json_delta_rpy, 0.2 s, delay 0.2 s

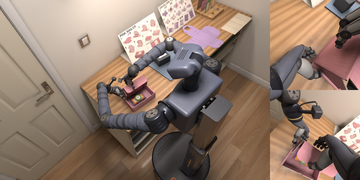R 490 61 1007, -23 3 -97, 97 -11 -23, 62, tips 14 8 124, 21 85 125, 4 85 126, -13 85 121, -27 88 109. L 527 114 892, -70 -24 -67, -66 56 50, 58, tips 15 -10 124, 21 -83 125, 4 -83 126, -12 -84 121, -27 -86 109. Base. Camera -248 535 2184, 48 -33 -82, -68 -73 -11

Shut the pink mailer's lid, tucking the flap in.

{"right": {"position": {"x": -11.5, "y": 1.7, "z": -10.4}, "rotation": {"roll": 0.1, "pitch": -3.1, "yaw": -0.1}, "thumb": {"thumb_x": 1.1, "thumb_y": 0.2, "thumb_z": 1.0}}, "left": {"position": {"x": 0.0, "y": -0.5, "z": -0.1}}}
